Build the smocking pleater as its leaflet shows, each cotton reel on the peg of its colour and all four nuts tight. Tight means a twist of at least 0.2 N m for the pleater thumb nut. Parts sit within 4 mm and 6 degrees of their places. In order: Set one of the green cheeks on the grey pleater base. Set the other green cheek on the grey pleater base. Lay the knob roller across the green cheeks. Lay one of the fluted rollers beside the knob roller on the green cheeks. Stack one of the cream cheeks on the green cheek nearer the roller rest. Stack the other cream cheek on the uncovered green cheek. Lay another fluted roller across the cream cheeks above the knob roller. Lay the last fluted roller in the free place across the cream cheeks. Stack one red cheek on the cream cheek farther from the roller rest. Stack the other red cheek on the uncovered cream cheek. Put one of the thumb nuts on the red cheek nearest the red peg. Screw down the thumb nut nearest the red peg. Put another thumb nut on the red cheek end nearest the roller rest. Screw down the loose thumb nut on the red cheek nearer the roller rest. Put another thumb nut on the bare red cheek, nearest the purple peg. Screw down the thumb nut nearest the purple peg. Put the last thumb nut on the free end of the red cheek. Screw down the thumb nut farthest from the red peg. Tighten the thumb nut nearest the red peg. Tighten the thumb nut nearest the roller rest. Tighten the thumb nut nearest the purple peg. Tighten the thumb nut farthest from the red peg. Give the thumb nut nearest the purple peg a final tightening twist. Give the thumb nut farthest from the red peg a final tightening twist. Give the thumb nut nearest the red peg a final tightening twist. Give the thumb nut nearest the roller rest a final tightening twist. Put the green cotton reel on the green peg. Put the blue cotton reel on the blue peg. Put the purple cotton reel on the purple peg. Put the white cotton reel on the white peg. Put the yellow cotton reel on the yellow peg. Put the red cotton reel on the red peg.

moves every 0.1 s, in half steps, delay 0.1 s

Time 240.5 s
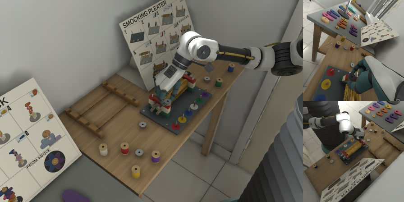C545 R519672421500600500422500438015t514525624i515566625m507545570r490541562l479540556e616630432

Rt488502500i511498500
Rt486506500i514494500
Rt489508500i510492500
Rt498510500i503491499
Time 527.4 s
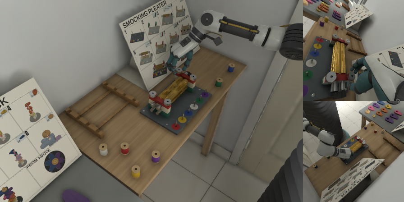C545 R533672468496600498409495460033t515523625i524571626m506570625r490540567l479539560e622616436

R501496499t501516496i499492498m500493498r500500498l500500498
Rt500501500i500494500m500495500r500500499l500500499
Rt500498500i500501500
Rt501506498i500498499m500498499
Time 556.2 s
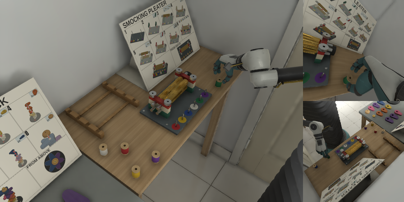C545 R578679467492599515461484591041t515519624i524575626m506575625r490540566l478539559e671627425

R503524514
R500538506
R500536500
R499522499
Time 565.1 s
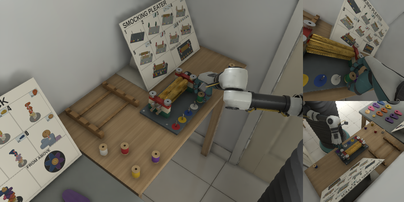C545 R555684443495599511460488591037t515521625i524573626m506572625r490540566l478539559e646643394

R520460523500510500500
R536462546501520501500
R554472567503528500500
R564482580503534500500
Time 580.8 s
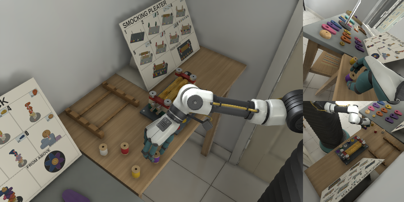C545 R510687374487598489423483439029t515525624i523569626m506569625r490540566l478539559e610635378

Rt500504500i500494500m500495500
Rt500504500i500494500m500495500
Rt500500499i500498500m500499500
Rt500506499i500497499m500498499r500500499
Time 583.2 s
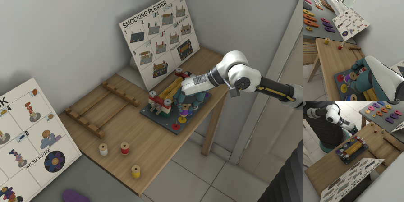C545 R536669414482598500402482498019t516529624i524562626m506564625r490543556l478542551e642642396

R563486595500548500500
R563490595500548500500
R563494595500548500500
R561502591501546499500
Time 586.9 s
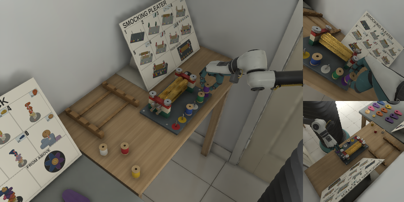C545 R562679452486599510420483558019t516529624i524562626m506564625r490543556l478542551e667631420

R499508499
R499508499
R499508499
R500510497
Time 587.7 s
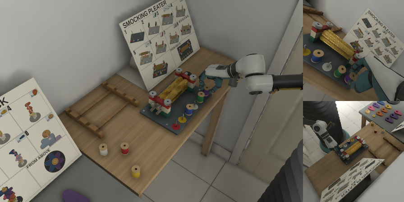C545 R562683452486598510420483558019t516529624i524562626m506564625r490543556l478542551e667632417

Ri498491497r500501500
hold
hold
Rt501507498i499496499m500497499
Rt500501500i501500500m500500501r500499500
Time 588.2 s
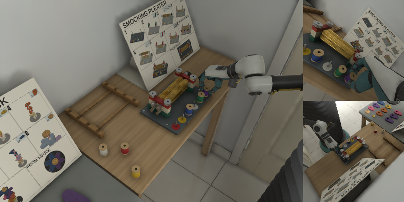C545 R562684452486599510420483558019t515529624i524562625m506564625r490543556l478542551e666633417

Rt500498500i500502500m500502500
Rt500496500i500504500m500504500
Rt500494500i500508500m500507499r500499502l500499501
Ri500507500r500497503l501497503
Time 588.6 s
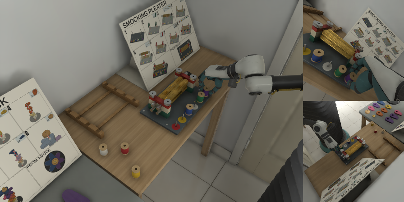C545 R562684452486599510420483558026t515526624i524566626m506567626r490542556l478542551e666633417

Rt500498500m500503500r500499506l500499504
Ri499501500r500499504l500499503
Rr500500503l500501504
Rr500500502l501499504
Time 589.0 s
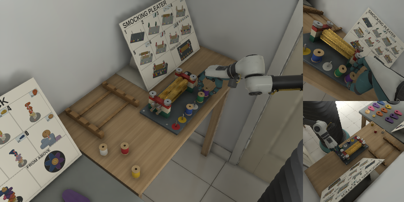C545 R562684452486599510420483558034t515522624i524571626m506571625r490540561l478540555e666633417

Rr500500502l501499504
Rr500500502
Rr500500502
R500496497t500497500i500503500m500503500r500500502
R500482497
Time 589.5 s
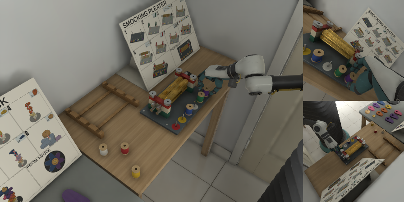C545 R562684452486599510420483558034t515522624i524571626m506571625r490540565l479539559e666633417

R497462497
R492436491500502500500
R482420481
R464420460500504500500
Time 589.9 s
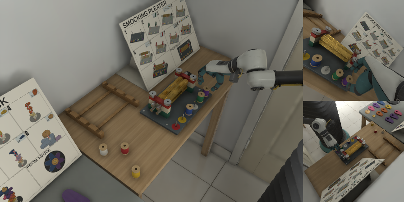C545 R561675451486598510421483558039t515520624i524574626m506574626r490540566l479539560e667631420

R445434441500506500500
R433456429500506500500
R430472426500506500500
R438490434500506500500
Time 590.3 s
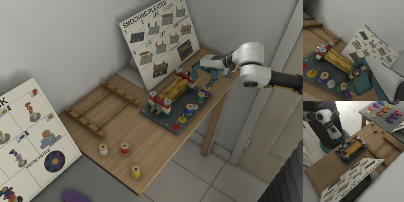C545 R550664440486598511423482561039t515520624i524574626m506574626r490540566l479539560e656638409

R452496451
R468500467500502500500
R480500477
R490500487
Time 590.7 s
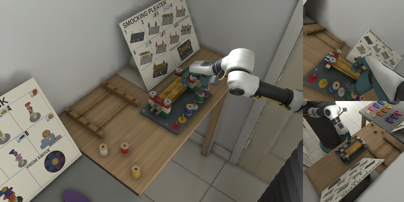C545 R541664431486598511425483563039t515520624i524574626m506574626r490540566l479539560e642643393

hold
R500496497
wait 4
R501498499
R501498499501502501500
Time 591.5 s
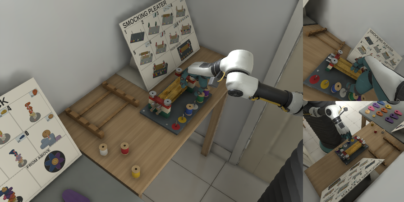C545 R541664430486598511425482563039t515520624i524574626m506574626r490540566l479539560e640643391

R501498499
hold
hold
B502500505
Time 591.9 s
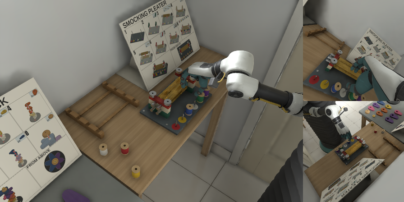C545 R541664430486598511425482564039t515520624i524574626m506574626r490540566l479539560e641643390

B508500518
B515500536
B522500551
B525500559
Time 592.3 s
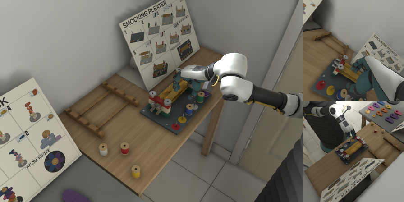C545 R531664423484598510421481558039t515520624i524574626m506574626r490540566l479539560e635643390

B526500560
B523500553
B517500540
B509500522
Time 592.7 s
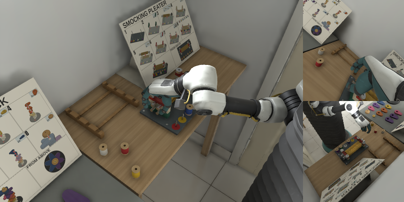C545 R505664403484598508412482544039t515520624i524574626m506574626r490540566l479539560e615643388

hold
hold
hold
hold
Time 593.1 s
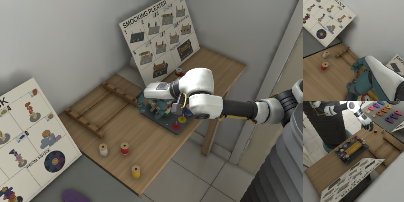C545 R504664400483598507411481542039t515520624i524574626m506574626r490540566l479539560e611643387

hold
hold
hold
hold
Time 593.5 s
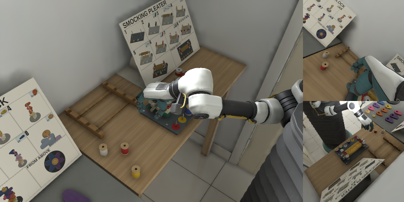C545 R503664400483598507411482542039t515520624i524574626m506574626r490540566l479539560e610643387

R498498497
R485502490
R465506478500498500500
R440514463500496500500
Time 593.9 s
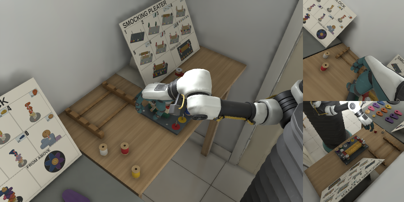C545 R502665399483598507411482542039t515520624i524574626m506574626r490540566l479539560e609643387

R417522450500494500500
R404526444502494499500
R400526441
R404526444500496500500
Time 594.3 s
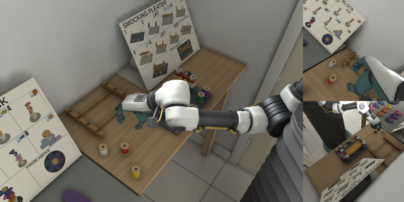C545 R485669390484598507410482539040t515520624i524574626m506574626r490540566l479539560e596641378

R411524447500494500500
R431522459
R451520470
R474518482
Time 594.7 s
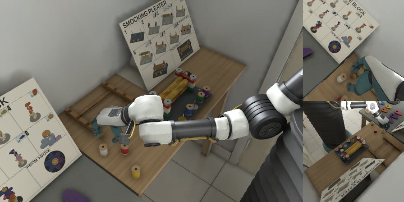C545 R468675381484599507408483536040t515520624i524574626m506574626r490540566l479539560e580633370

R491514492498498501500
hold
R502500499
R502498499
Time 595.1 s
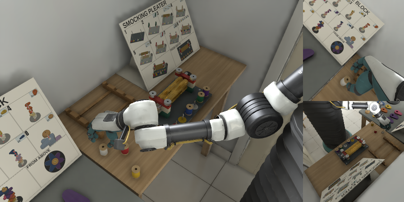C545 R466678379484599506408483536040t515520624i524574626m506574626r490540566l479539560e576631370

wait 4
R502494499
hold
hold
hold
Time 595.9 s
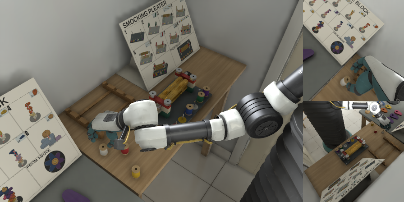C545 R466678379484599506408483536040t515520624i524574626m506574626r490540566l479539560e576631370

hold
hold
R503496498
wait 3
R503518501
R505538502
R505546502
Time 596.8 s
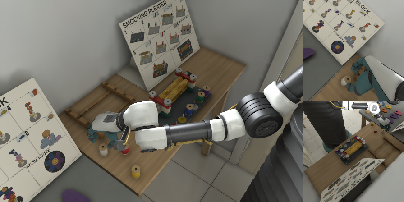C545 R466680379484599506408483536040t515520624i524574626m506574626r490540566l479539560e576631370

R502534499
R501518497
hold
R502496499
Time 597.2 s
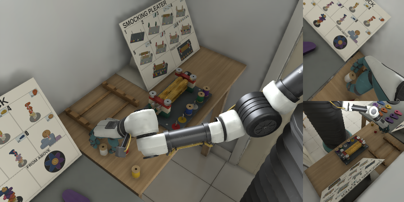C545 R466687379484599506408483536040t515520624i524574626m506574626r490540566l479539560e576631370

Rt500505500i500494500m500495500
hold
Rt500505500i500494500m500495500
Rt500504500i500494500m500494500
Rt500504500i500494500m500495500
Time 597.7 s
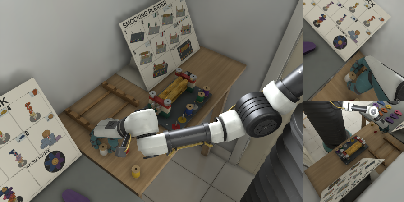C545 R466687379484599506408483536030t515524624i524568626m506569626r490540566l479539560e576631370

Rt500504500i500493500m500494500
Rt500504500i500493500m500494500
Rt500499500i500499499m500494500
Rt500504499i499496499m500499499
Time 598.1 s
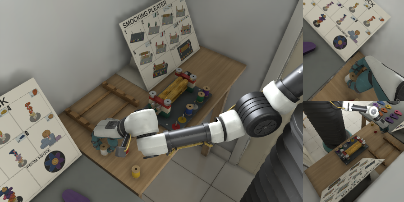C545 R466687379484599506408483536021t515526625i524562626m506563626r490540566l479539560e576631370

Rt501511497i499494498m500498498r500501498l500501498
Rt501514497m500498498r500500497l501500497
Rt501512497m500496498r500500497l501500497
Ri499493498m500495498r500500497l501501497
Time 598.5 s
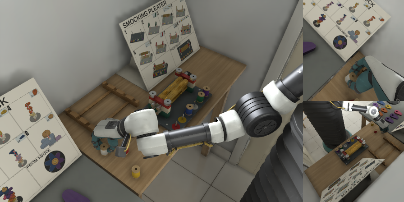C545 R466687379484599506408483536020t515527624i524562626m506562625r490541564l479539558e576631370

Rt502511497r500500497l501500497
Rt502512497r500500497l500500498
Ri498492498r500500497l500500498
R503486498l500500498
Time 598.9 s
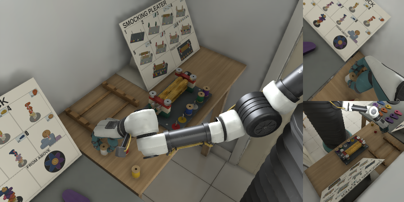C545 R466687379484599506408483536019t515528624i525562626m506562625r490540560l479539554e576631370

R504466500t502513497r500501498l500501498
R516442507501504502500i498492497m500494498
R534420520501506502500r499501498l500501499
R559418536502510499500t502514497r499501499l500501499
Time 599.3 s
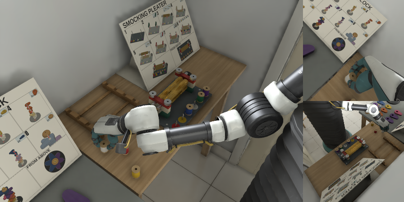C545 R467681380483598506409482536019t515527624i524561626m506562625r491541558l479540552e578632370

R576424549502514499500t502516496i499491497
R587440557499516498500r500502499l500501499
R593452563500516500500
R596464565502518499500
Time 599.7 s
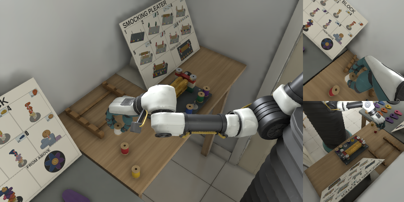C545 R480667389484598508412482544019t515527624i524561626m507562625r490542556l478541551e589638374

R599470566502518499500
R601474565499518498500
R599478566499518498500
R600484568502520499500
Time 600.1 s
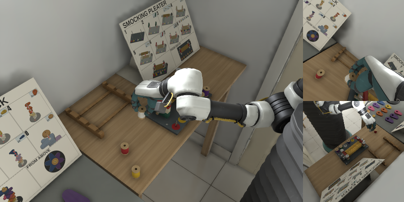C545 R500661402485598509418482554019t515527624i525561626m507562625r490543556l478542551e604642384

R600488568502520499500
R602490567502520499500
R600494568500518500500
R599502566500518500500
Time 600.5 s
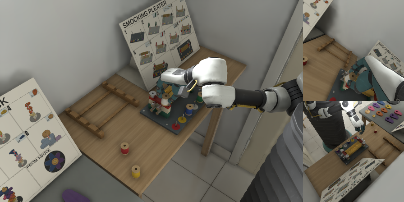C545 R520659415486598511426482564019t515527624i525561626m507562625r490543556l478542551e621641401

R599512566501518497500
R591526559501518497500
R581542553502516499500
R561552539500512500500
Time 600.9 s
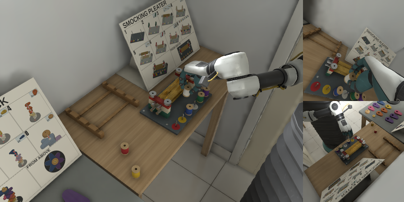C545 R539661429488598513434483573019t515527624i525561626m507562625r490543556l478542551e639627426

R539554524500508500500
R517546509
R505532502
R499516498
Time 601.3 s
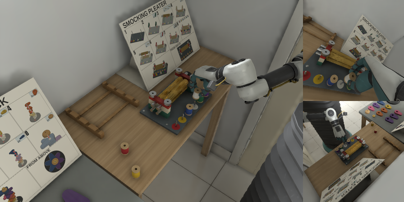C545 R549672435489598513439482577019t515527624i525561626m507562625r490543556l478542551e647621430

hold
hold
hold
hold
hold
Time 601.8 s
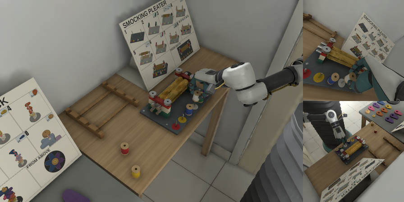C545 R549674435489598514438482577019t515527624i525561626m507562625r490543556l478542551e647622428

R496498497
R495498496
hold
R496498497
hold
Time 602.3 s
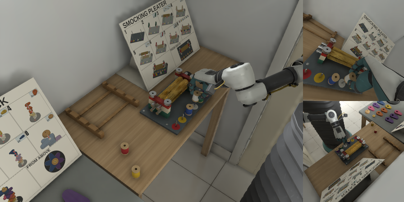C545 R548674435489598514438482577019t515527624i525561626m507562625r490543556l478542551e647622428

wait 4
R499500498496500497500
R499502498490500494500
R499504498487500493500
R499506498
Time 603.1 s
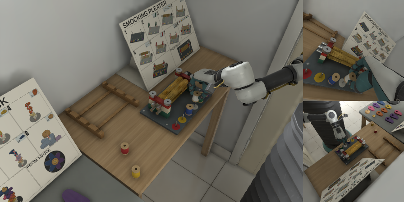C545 R548675435490599510438486577019t515527624i525561626m507562625r490543556l478542551e646621430

R499510498t503516495
R499510498
R498508497500500500500
R498508497
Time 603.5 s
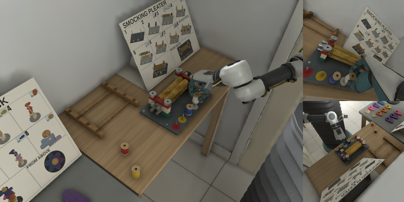C545 R548677435492599507438490578019t516528624i525561626m507562625r490543556l478542551e646620431

R499510498
R499510498
R498508497
R498508497
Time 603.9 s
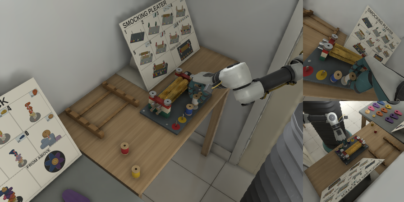C545 R548679435492599507438490578019t516528624i525561626m507562625r490543556l478542551e646622429

R499508498
R499510498
R499510498
R498510497
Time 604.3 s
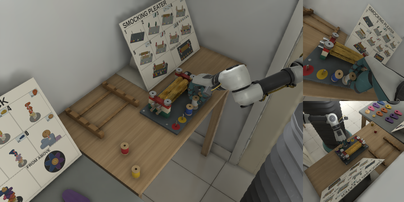C545 R548681435492599507438490578019t516528624i525561626m507562625r490543556l478542551e646623427

R499508498
R499508498
R499506498
R498502497
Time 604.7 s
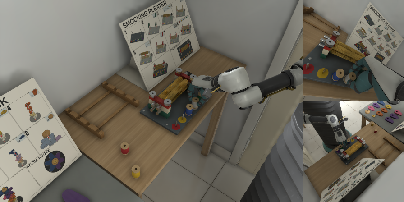C545 R548683435492599507438490578019t516528624i525561626m507562625r490543556l478542551e646624426

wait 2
Rt501512497i498493498m500496498
Rt500504499i499498499m500499499
Rt500499500i500501500m500501500
Rt500497500i500503500m500503500
Rt500495500i500505500m500505500
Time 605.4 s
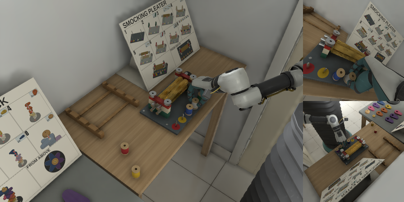C545 R548684435492599507438490578022t516526624i525563626m507563625r490543556l478542551e646625425

Rt500493500i500510499m500509500r500498504l500498504
Rt499497500i500507499m500506500r500499503l500499503
Rt499500500i499503500r500498507l501498506
Rr500500504l500500503
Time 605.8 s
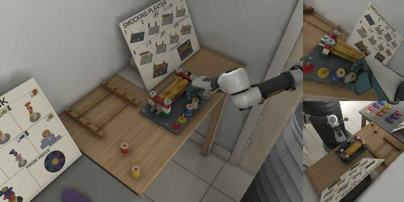C545 R548684435492599507438490578035t515521624i524572625m507571625r490542559l478540554e646625425

Rr500500504l500500503
Rr500500502l500500502
Rr500500502
hold
Rr500499501l501500501
R499488498t500497500i500503500m500503500r500499501
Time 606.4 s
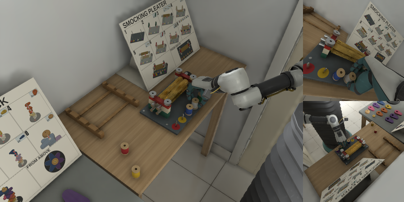C545 R548684435492599507438490578034t515522624i524571626m507571625r490541565l478540558e646625425

R498470497r500499501
R490450487500494500500
R477434467500482500500
R461438444502468499500l500499501
